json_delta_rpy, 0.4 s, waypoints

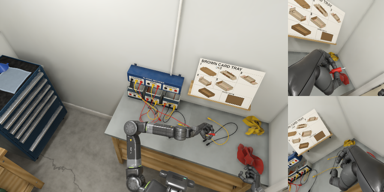R 425 -263 371, 31 85 -42, 94 -35 -1, 9, tips 17 29 106, 18 64 108, 6 43 74, -10 40 66, -22 39 59. L 499 -41 432, 15 -89 -43, -99 -17 0, 1, tips 18 -35 106, 19 -57 108, 7 -45 63, -10 -43 55, -22 -42 51. Base. Camera -195 -20 1602, 49 34 -81, 56 -83 -1

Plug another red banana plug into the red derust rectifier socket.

{"right": {"position": {"x": 0.2, "y": -0.2, "z": -0.5}, "thumb": {"thumb_x": 0.0, "thumb_y": -0.1, "thumb_z": 0.0}, "index": {"index_x": 0.2, "index_y": 0.4, "index_z": -0.3}, "middle": {"middle_x": 0.0, "middle_y": 0.0, "middle_z": 0.1}, "ring": {"ring_x": 0.0, "ring_y": 0.0, "ring_z": -0.1}, "little": {"little_x": 0.2, "little_y": 0.0, "little_z": 0.0}}, "left": {"position": {"x": 6.6, "y": -22.3, "z": 40.1}, "rotation": {"roll": -3.5, "pitch": -0.8, "yaw": 0.2}, "thumb": {"thumb_x": 1.0, "thumb_y": -11.0, "thumb_z": -5.5}, "index": {"index_x": 2.0, "index_y": 10.0, "index_z": -5.5}, "middle": {"middle_x": 0.0, "middle_y": 0.0, "middle_z": 0.1}, "ring": {"ring_x": -0.3, "ring_y": -0.4, "ring_z": 0.4}, "little": {"little_x": 0.3, "little_y": 0.0, "little_z": 0.2}}, "base": {"forward": -0.1, "left": 0.0, "turn_left": 0.0}}
